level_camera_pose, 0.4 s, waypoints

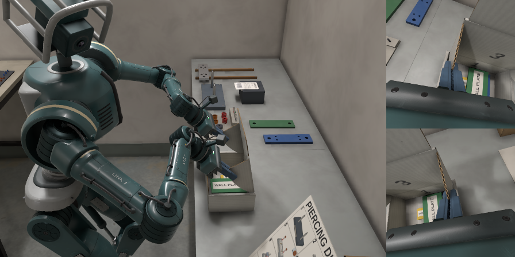R 121 741 870, 73 68 2, 2 1 -100, 2. L 112 739 1074, 74 67 7, 10 -1 -99, 2. Base. Camera 889, 0 55 84, 100 0 0
R530685468573568502502501400002 L528685519574567507510499401002 B500500500

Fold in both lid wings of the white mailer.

R524694468595531506505504400000 L522695519595530507508499400000
